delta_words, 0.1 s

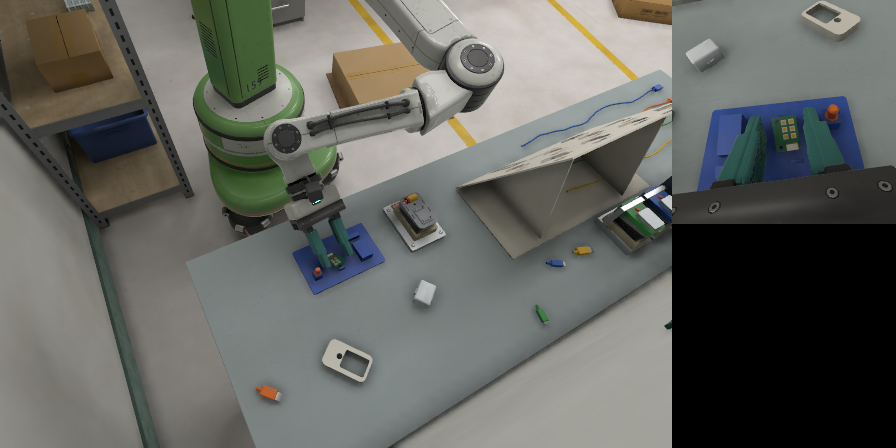R 43 671 339, 44 59 -68, -84 0 -54, 38. Camera 1499, 6 85 52, 100 -7 0

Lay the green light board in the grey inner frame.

R left 1 down 1 close 19
